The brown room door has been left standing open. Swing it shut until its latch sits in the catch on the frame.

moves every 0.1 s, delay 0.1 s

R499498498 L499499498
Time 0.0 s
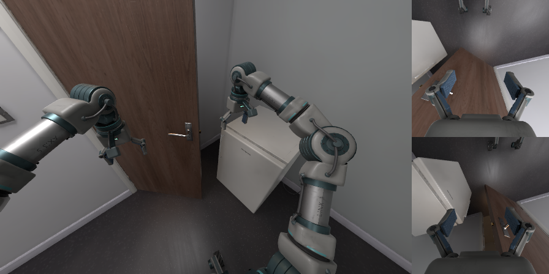C542 R530593373500600501408500460096e577564313 L431592327499600500409499459096e413555251

B502498501
B508492504
B517484508
B525476512
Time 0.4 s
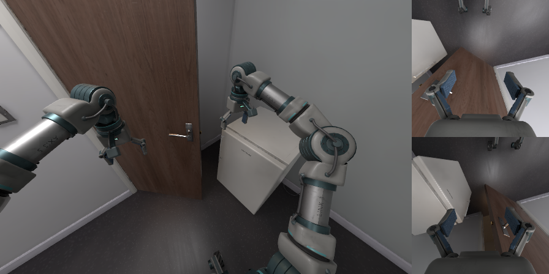C542 R530592374500600501408501460096e578564315 L431592328499600500409500459096e414555253

R505503505 B532470516
B538464519
B543460521
L503498500 B546457522
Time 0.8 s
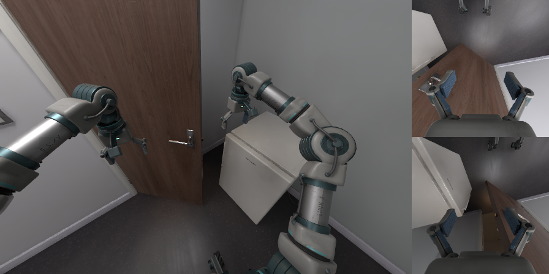C542 R531593374500600501408500460096e579565314 L432592328499600500409499459096e415555252

B548456523
B549456524
B548457523
B545459522
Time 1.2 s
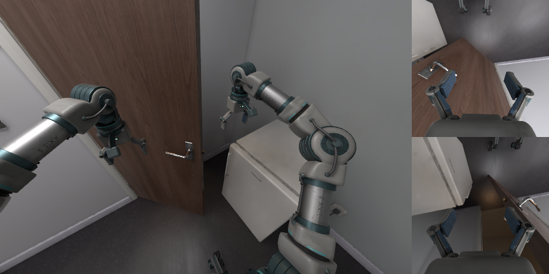C542 R530593373500600500408500460096e577564312 L431592327499600500409499459096e413555250

B540462520
B535467517
B528473514
B521481510
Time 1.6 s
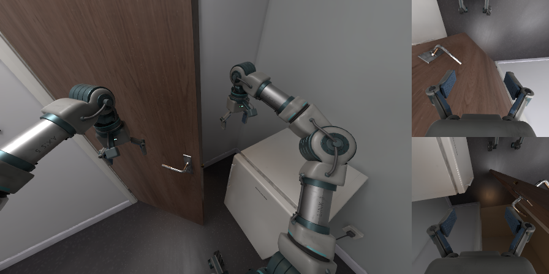C542 R529593373500600500408500460096e575564311 L430592326499600499409499459096e411555249

B512488506
B505496502
hold
hold
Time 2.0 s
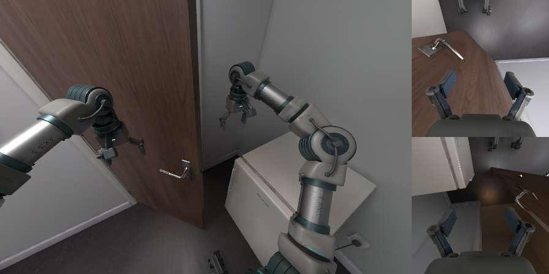C542 R528593372500600500408500460096e575564311 L429592326499600500409499459096e410555249

hold
hold
hold
hold
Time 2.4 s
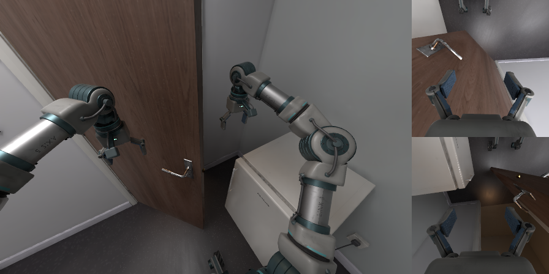C542 R530593373500600500408500460096e577564313 L431592327499600500409499459096e413555251

hold
hold
hold
L497506497503499496471
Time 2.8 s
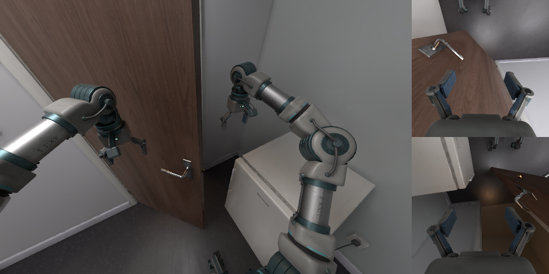C542 R530593373500600500408500460096e577564313 L431592327499600500409499459096e413555251

L495513495506497491500
R499498498 L494518494507496487500
L494521494508496486500
L496522495509496485500
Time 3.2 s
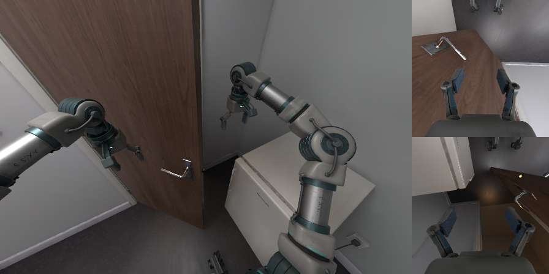C542 R530593373500600500408500460096e577564313 L429600326515598510412518456067e400558244

L498521496509496485500e469515482
L500520497509495485500
L501521497509495485500
L502521498509496485500
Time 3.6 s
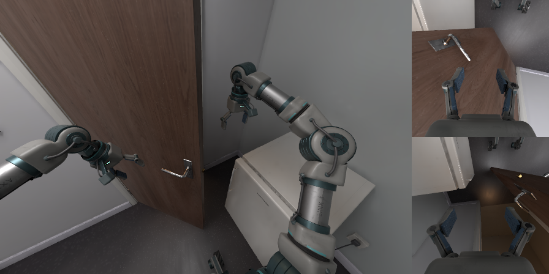C542 R530593374500600500408500460096e577564313 L430611325535590525422543454067e386565235

L503520500509496485500
L505520501509496485500
L507519501509496486500
L508518502509495486500e483523493
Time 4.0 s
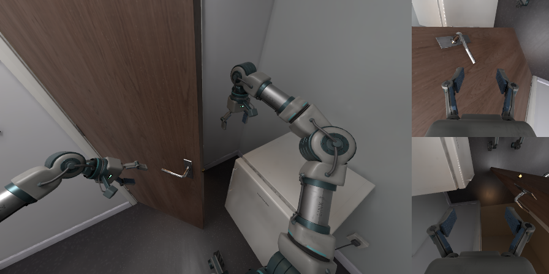C542 R530593374500600500408500460096e577564313 L432620326552576539437565457067e376576230

L509518504509495485500e485524496
L510518505509496485500
L511516506509496485500
L513515508509496485500
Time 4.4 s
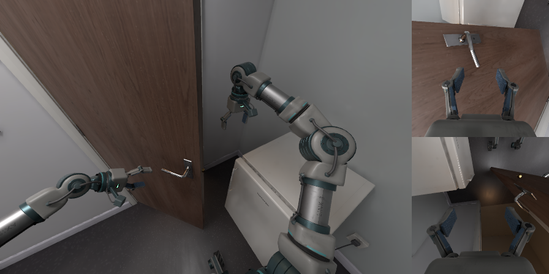C542 R530593374500600500408500460096e577564313 L437628329564557551456582463067e370587228

L514515509510496485500
L515514510510495485500
L517513511509495485500
L518511513509496486500
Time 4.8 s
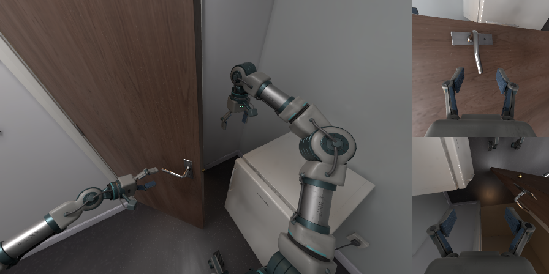C542 R530593374500600501408500460096e577564313 L444635334570535562477594473067e366602232

L519510514509496486500
L521509517506497490500
L523509519503498494500
L521506516
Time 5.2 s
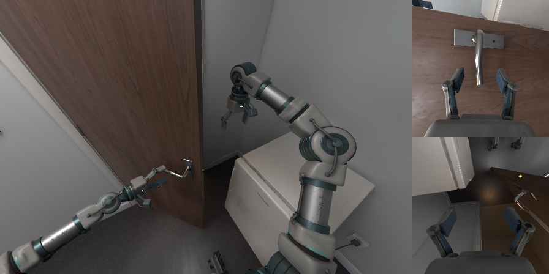C542 R530593374500600501408500460096e578564313 L452639341571518568493598481067e368618240

L516504512501500499500
L508501505
L503499500
hold
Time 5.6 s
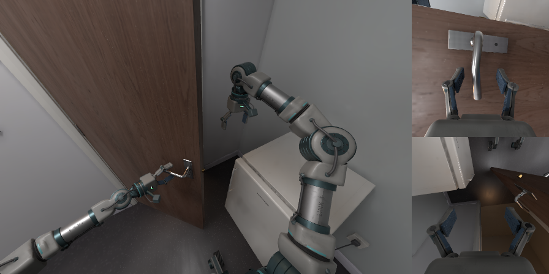C542 R530593374500600500408500460096e577564313 L456641345572517568494598482067e370620245

hold
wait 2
L500498498
L500497498
hold
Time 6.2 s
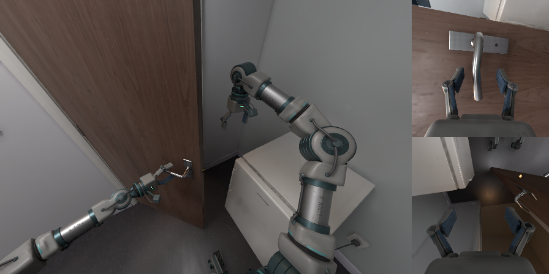C542 R530593374500600500408500460096e577564313 L457640345572517568494598482067e370619245

hold
hold
L498496497500501500460
L497494496500501500460
L497495497500501500460
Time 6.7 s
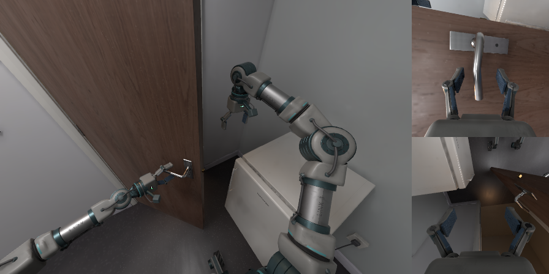C542 R530593374500600500408500460096e577564313 L456640344572517567494598482058e369619244

L499497499501500500460
L503498506501498500469
L507499513500497500500
L512500525500495501500
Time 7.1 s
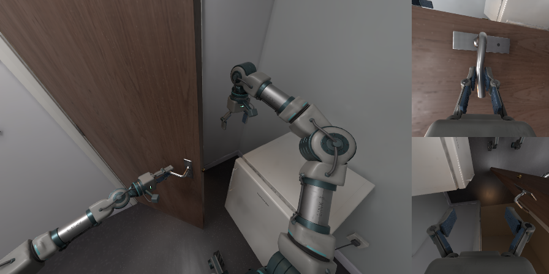C542 R530593374500600501408500460096e578564313 L457639346571516568495598482017e371618247

L515500534500493502500
L517500541500492502500
L517500545500491502500
L516500547501491503500e535489537
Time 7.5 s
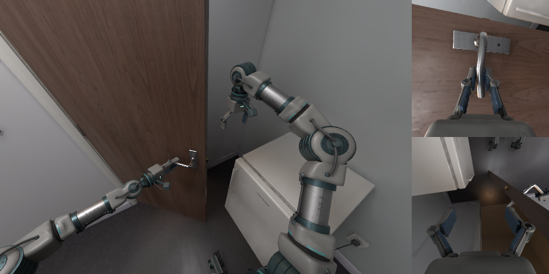C542 R530593374500600501408500460096e578564313 L463639362563517576498598481017e382612262

L515500547501490503500e537493535
L513500546501490503500e539496533
L512500545500491503500e542495531
L510500545500491503500e544497528
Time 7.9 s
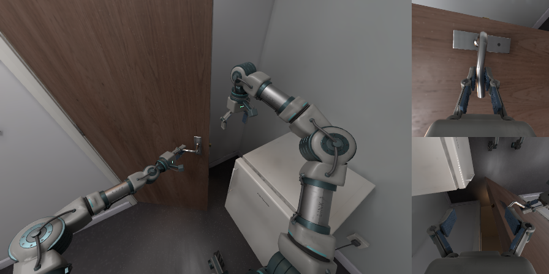C542 R531593373500600501408500460096e578564313 L468638384551516584500598481017e399610276

L509499543501491503500e546500526
L507499536501493503500e542502521
L506499527500494503500
L505499517500496503500
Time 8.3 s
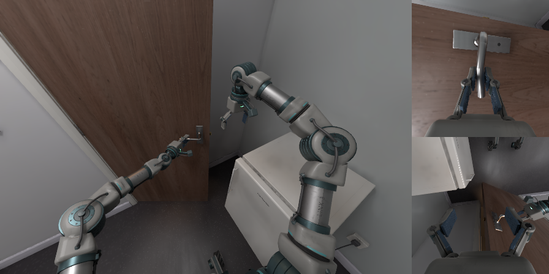C542 R531593373500600501408500460096e578564312 L470639403540516590503598481017e416611285

L505499509500498502500
L505499502
hold
hold
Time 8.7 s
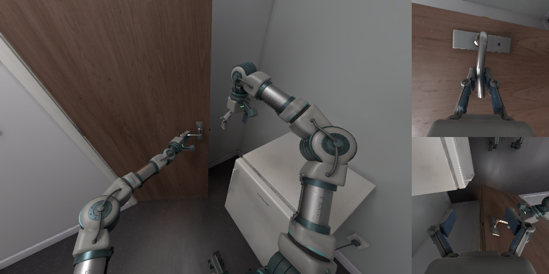C542 R531593373500600500408500460096e578564312 L470639408536516592503598481017e421612286

hold
L504499496 B501499499
L502499495500500503500 B502500498
L501499494 B503500496
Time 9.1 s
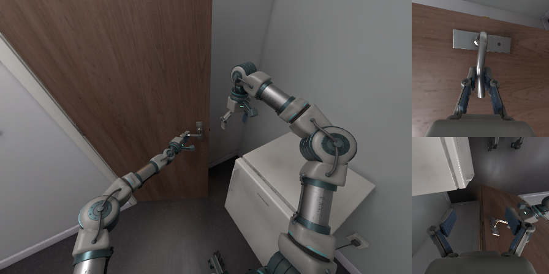C542 R531593373500600501408500460096e578564313 L470639408536516592503598481017e420611286

L499499493500500502500 B504500494
L497499491499499502500 B505500492
L496499490 B506500491
L494499489500499503500 B507500489
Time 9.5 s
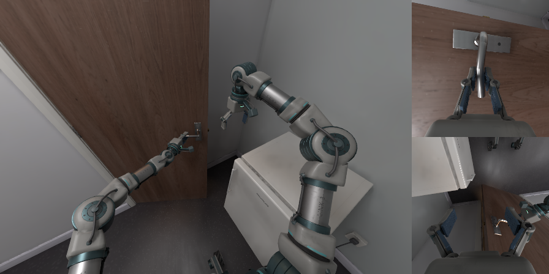C542 R531593373500600500408500460096e578564312 L467639405534516593504598481017e416608285

L493499488500498503500 B508500487
L492499486 B509501486
L491499485499499502500 B510501485
L490499484500498502500 B511500483
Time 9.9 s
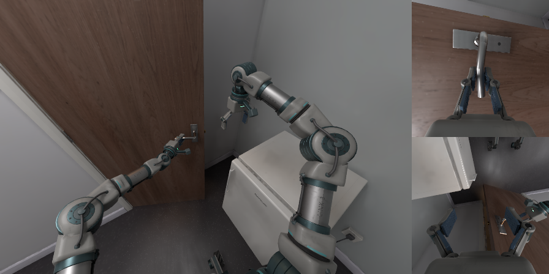C542 R531593373500600500408500460096e578564312 L462639400530517594504598481017e410604282

L488499483500497503500 B512500482
L488500483500498503500 B513500481
L487500482499498502500 B514501480
L487500481499498502500 B514501479
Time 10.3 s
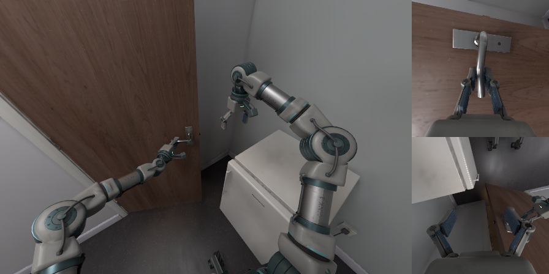C542 R531593373500600501408500460096e578564313 L454639393524516596506598482017e403599277

L486500480500497503500e485495488 B515501478
L486500478500497503500 B515500478
L486500478500497503500 B515500477
L486500478499497502500 B516500476
